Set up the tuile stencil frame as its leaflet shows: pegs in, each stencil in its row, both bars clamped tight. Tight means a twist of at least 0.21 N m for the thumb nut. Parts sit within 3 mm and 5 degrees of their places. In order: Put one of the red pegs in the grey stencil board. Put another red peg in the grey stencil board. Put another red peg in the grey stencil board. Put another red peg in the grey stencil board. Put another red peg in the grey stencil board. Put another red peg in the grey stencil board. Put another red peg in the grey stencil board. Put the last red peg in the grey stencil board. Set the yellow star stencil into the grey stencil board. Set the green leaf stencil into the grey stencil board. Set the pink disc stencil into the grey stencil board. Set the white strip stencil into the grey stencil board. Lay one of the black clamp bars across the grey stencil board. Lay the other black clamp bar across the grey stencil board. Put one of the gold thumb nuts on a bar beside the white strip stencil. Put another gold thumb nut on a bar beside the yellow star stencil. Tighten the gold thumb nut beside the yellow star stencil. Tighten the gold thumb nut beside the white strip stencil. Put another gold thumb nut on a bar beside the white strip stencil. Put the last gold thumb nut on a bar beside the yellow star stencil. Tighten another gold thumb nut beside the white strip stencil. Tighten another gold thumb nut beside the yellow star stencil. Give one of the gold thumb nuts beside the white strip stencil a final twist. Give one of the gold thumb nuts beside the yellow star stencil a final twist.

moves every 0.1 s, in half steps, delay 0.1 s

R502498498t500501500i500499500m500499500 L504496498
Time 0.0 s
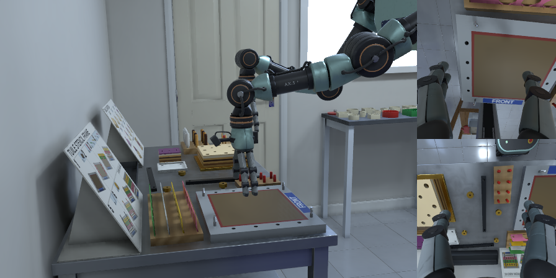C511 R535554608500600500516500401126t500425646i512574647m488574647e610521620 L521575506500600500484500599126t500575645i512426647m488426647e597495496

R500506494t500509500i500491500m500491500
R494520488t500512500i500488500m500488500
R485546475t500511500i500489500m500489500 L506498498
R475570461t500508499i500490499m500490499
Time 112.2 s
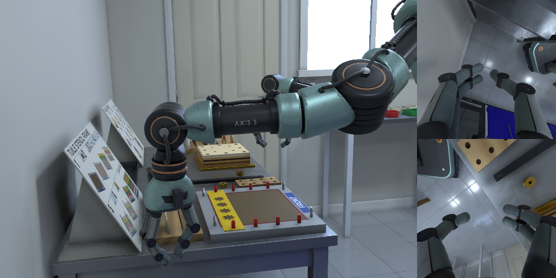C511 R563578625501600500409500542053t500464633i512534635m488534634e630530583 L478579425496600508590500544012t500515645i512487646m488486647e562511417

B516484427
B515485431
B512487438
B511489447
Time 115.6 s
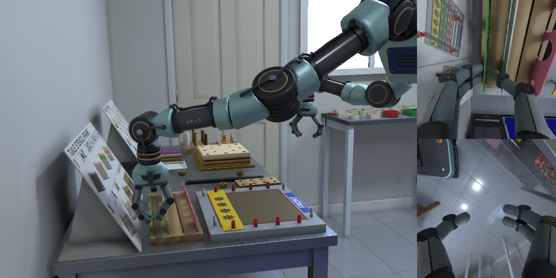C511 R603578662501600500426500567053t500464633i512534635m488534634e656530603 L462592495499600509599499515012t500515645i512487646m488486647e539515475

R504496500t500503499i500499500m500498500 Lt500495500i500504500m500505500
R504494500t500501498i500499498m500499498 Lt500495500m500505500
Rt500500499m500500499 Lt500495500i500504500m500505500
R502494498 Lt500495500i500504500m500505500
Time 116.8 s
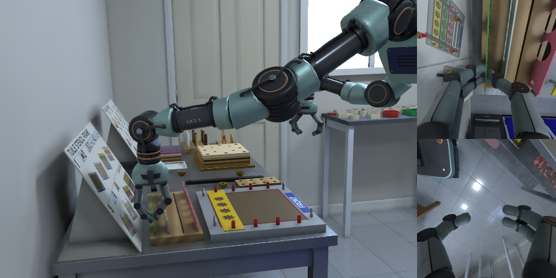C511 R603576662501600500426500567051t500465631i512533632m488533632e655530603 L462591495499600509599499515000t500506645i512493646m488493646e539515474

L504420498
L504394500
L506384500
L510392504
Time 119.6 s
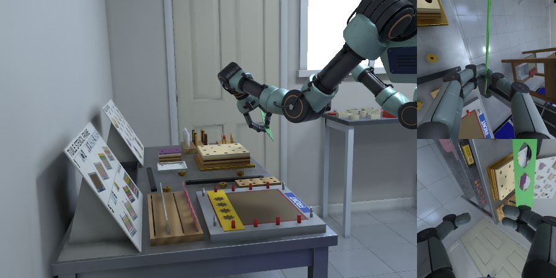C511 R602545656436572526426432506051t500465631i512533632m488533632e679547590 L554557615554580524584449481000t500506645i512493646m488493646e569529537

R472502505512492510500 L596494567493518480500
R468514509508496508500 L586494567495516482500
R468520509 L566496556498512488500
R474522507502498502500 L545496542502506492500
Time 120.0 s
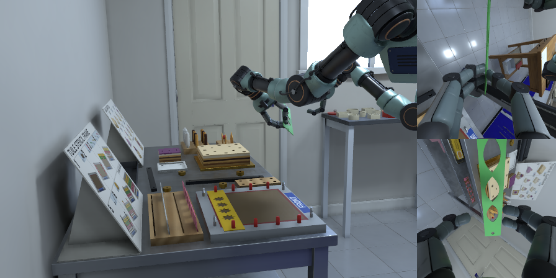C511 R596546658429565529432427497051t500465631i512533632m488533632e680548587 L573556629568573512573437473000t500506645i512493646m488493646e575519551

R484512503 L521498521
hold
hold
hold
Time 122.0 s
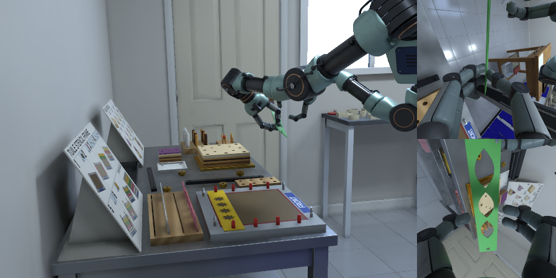C511 R573549642426564517433427486051t500465631i512533632m488533632e669548583 L560556614567571522574436482000t500506645i512493646m488493646e571513540

B485512574
B484513579
Lt500481489i500518491 B484514580
B484514582
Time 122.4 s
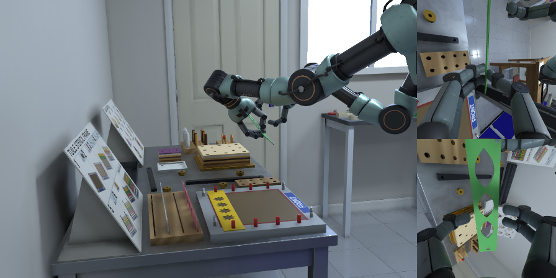C511 R548549612424565501438427472051t500465631i512533632m488533632e655548575 L542556581560571536577436499000t500506645i512493646m488493646e568513512

B483514583
B483513581
B484513578
B486512573
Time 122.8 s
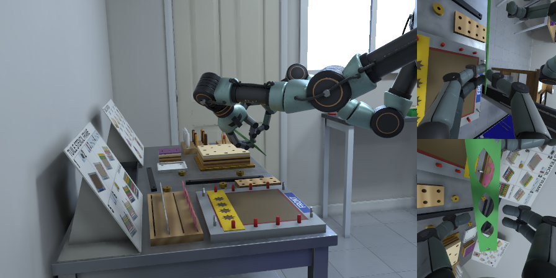C511 R528549573426565483446427458051t500465631i512533632m488533632e641548563 L530556542550571549575436517000t500506645i512493646m488493646e572513481

B487511567
B488510558
B490509550
B492507540
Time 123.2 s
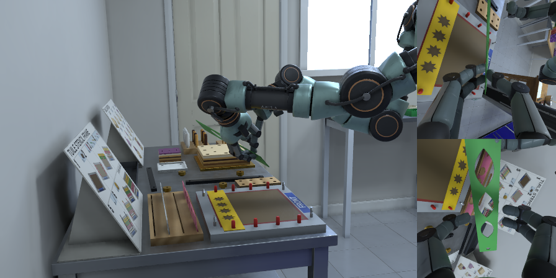C511 R520549540430565470455427449051t500465631i512533632m488533632e632548551 L527556510540571558570436530000t500506645i512493646m488493646e580513457

B494505530
B496503519
B499501508
hold
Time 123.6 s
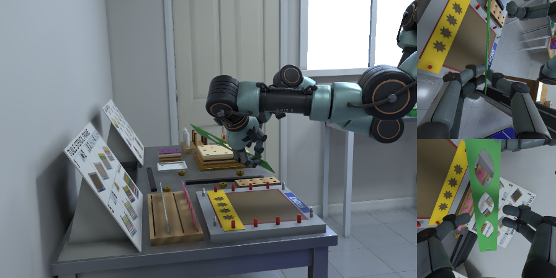C511 R519549526432565464459427445051t500465631i512533632m488533632e629548544 L529556497535571561568436536000t500506645i512493646m488493646e586513446

hold
hold
hold
hold
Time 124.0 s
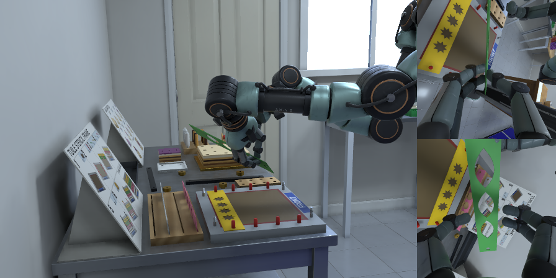C511 R518549527433564464459427446051t500465631i512533632m488533632e629548544 L528556497535571561568436536000t500506645i512493646m488493646e586513446

hold
hold
hold
hold
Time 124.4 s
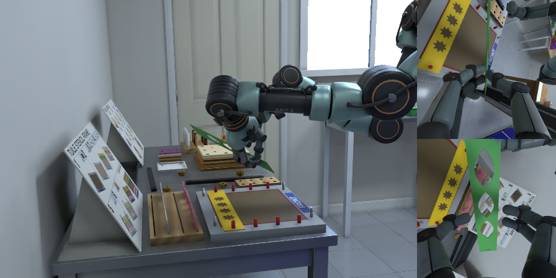C511 R519549526433564464459427445051t500465631i512533632m488533632e629548544 L528556497535571561568436536000t500506645i512493646m488493646e586513446

hold
R490510492502502494500
R477522483506502490500
R471528481506502490500
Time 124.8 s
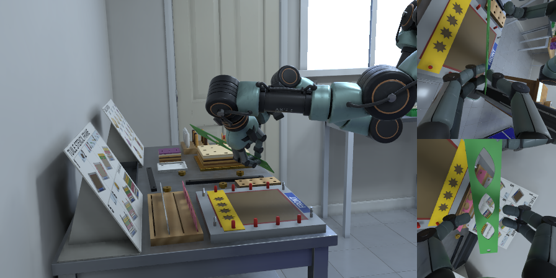C511 R517551526434567465457428445051t500465631i512533632m488533632e628547543 L528556497535571561568436536000t500506645i512493646m488493646e586513446

R477526483
R486514490
R498502496500500500500
hold
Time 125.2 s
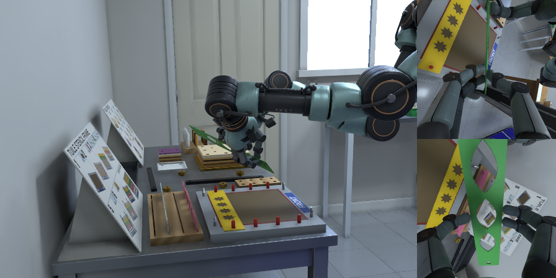C511 R512555523436570467454431444051t500465631i512533632m488533632e624545539 L528556497535571561568436536000t500506645i512493646m488493646e586513446

hold
Rt500504498i500496498m500496498
Rt500505498i500495498m500495498
hold
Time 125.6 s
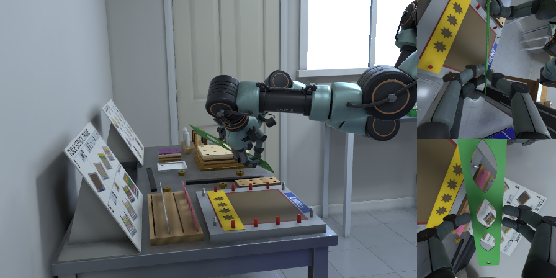C511 R513555523436570467454431444047t500467630i512532631m488532631e624545539 L528556497535571561568436536000t500506645i512493646m488493646e586513446

R502498500t500499501i500501500m500499500
Rt500502500i500499499m500497499
Rt500504499i500497499m500496499
Rt500505499
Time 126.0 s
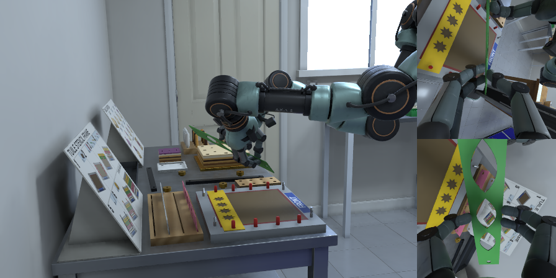C511 R513555523436570467454431444046t500467630i512531631m488531631e624545539 L528556497535571561568436536000t500506645i512493646m488493646e586513446

Rt500506498i500496499m500495499 Lt500486493i500514493m500513494
Rm500494498 Lt500495498i500505498m500505498
Lt500501500i500499500m500499500
Lt500502500i500498500m500498500
Lt500503500i500497500m500497500
Lt500504500i500496500m500496500
Lt500506500i500495500m500495500
Li500497500
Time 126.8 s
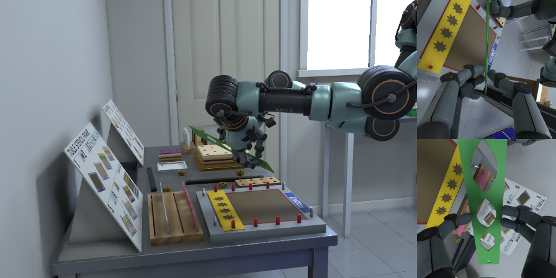C511 R513555523436570467454431444046t500467630i512531631m488531631e624545539 L528556497535571561568436536005t500511645i512488646m488489647e586513446

hold
hold
L502496498
L498486488
L493474476
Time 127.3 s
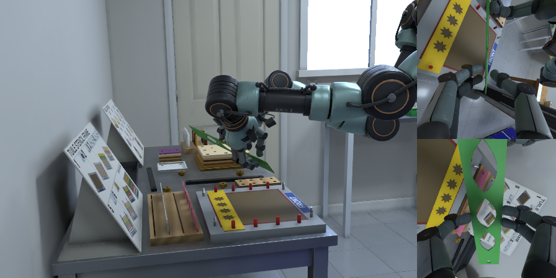C511 R512555523436570467454431444046t500467630i512531631m488531631e624545539 L528556497536571561568436536012t500515645i512486646m488486647e586513446

L493472460496504504500
L498482448492508510500
L496500432487512524500
R504498500500502498500 L491514416483516537500
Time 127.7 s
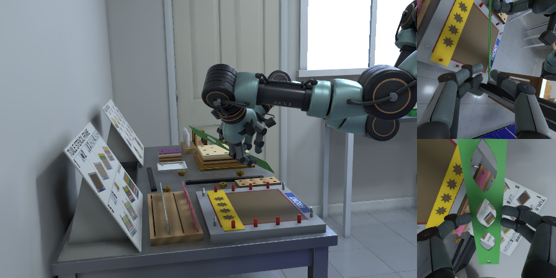C511 R512555523436570467454431444046t500467630i512531631m488531631e624545539 L526552488534575557572441536012t500515645i512486646m488486647e585512443

R506504500500506492500 L485520405478518545500
R508514500498512486500 L484522393474520549500
R512530502499520474500 L490522386470524549500
R516542505499528464500 L498520382468526545500
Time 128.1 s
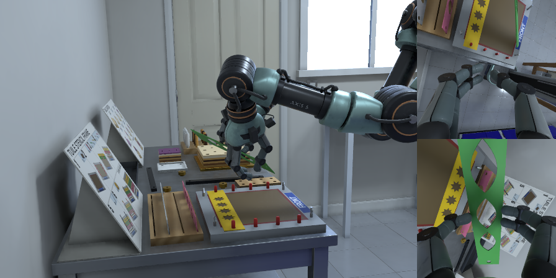C511 R513558523440574470446435447046t500467630i512531631m488531631e623545538 L522557467512591540591474531012t500515645i512486646m488486647e591522438

R520550507501534456500 L510518378465530541500
R522552507504536452500 L520516375463530535500
R522554507508536450500 L534514377463530525500
R520554507510536450500 L542514387465530517500
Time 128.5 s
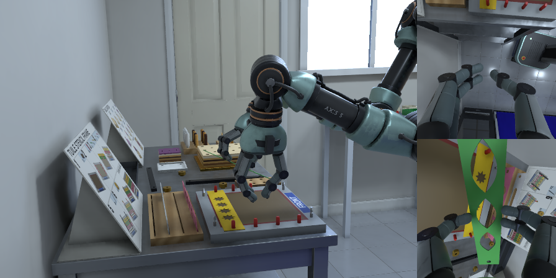C511 R518569525461591484417458464046t500467630i512531631m488531631e618541534 L524561440491598516599507513012t500515645i512486646m488486647e601533430

R518554507514532450500 L541512415474524509500
R518556507514528452500 L534508445484514503500
R514560506511520464500 L519502475492506500500
R510564506509514478500
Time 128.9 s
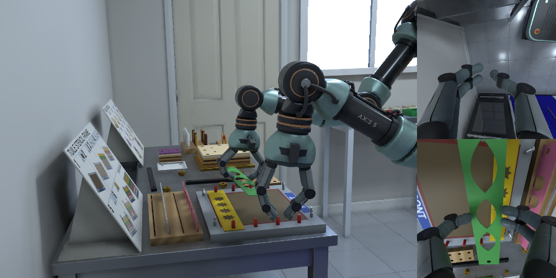C511 R522582526493600498402492482046t500467630i512531631m488531631e607533532 L531563424486599501599514497012t500515645i512486646m488486647e610540421

R506556504504506490500
R506544502
R504522500
hold
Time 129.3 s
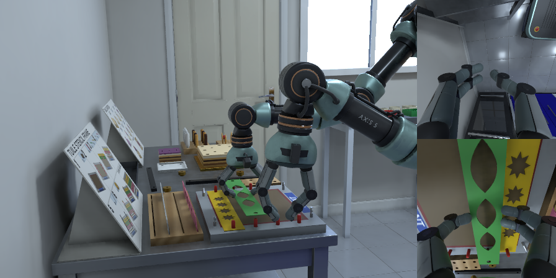C511 R523593527500600501401500486046t500467630i512531631m488531631e603530533 L531563423487599501599513497012t500515645i512486646m488486647e611540421

hold
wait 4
L502498502
Rt500507497m500495499
hold
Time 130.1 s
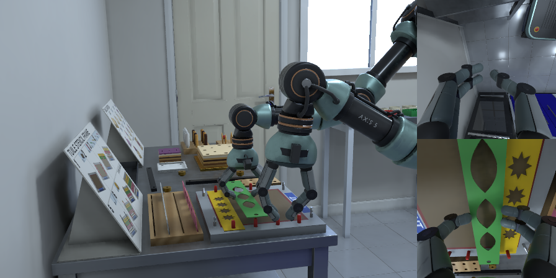C511 R523593527499600501401499486046t500467630i512531631m488531631e603530533 L531563424487599501599513497012t500515645i512486646m488486647e611540421

hold
R502498502
R502502506502502498500
R504504506
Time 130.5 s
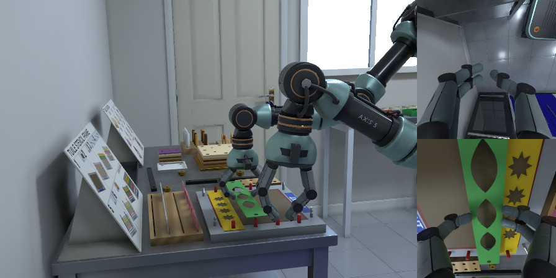C511 R523593527499600501401500486046t500468630i512531631m488531631e603530533 L531563424487599501599513497012t500515645i512486646m488486647e611540421

R504508504
R504510502
R504510500
R502508500
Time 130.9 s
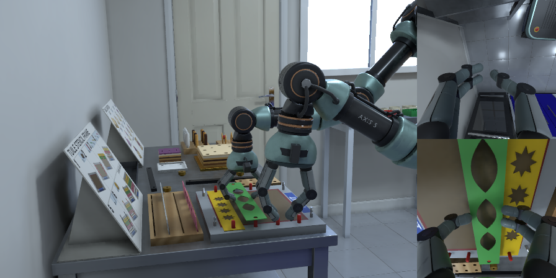C511 R523595528500600502401501487046t500468630i512531631m488531631e602530534 L531563424487599501599513497012t500515645i512486646m488486647e611540421

R502510500
R502510502
R504510502
R502508500
